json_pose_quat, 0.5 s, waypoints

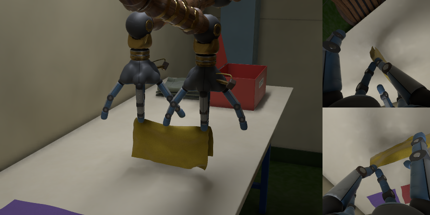R 631 -46 176, 0 0 -100, -36 93 0, 0, tips 0 -10 181, 129 0 171, 0 8 182, -116 0 177. L 424 -52 171, 0 0 -100, -19 98 0, 0, tips 0 7 182, 116 0 177, 0 -11 181, -115 0 177. Base. Camera 93 1128 589, 36 -89 -29, -93 -37 -1
{"right": {"position": [0.631, -0.046, 0.176], "rotation": [0.002, -0.184, 0.983, 0.001], "gripper": 0.000, "thumb": [0.000, -0.010, 0.181], "index": [0.129, 0.000, 0.171], "middle": [0.000, 0.008, 0.182], "ring": [-0.116, 0.000, 0.177]}, "left": {"position": [0.424, -0.052, 0.171], "rotation": [0.000, 0.097, -0.995, 0.002], "gripper": 0.000, "thumb": [0.000, 0.007, 0.182], "index": [0.116, 0.000, 0.177], "middle": [0.000, -0.011, 0.181], "ring": [-0.115, 0.000, 0.177]}, "base": [0.000, 0.000, 0.000]}

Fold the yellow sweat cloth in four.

{"right": {"position": [0.632, -0.067, 0.144], "thumb": [0.000, 0.018, 0.163], "index": [0.129, 0.000, 0.170], "middle": [0.000, -0.029, 0.156], "ring": [-0.117, 0.000, 0.177]}, "left": {"position": [0.425, -0.073, 0.144], "thumb": [0.000, -0.021, 0.165], "index": [0.116, 0.000, 0.176], "middle": [0.000, 0.025, 0.155], "ring": [-0.116, 0.000, 0.177]}}
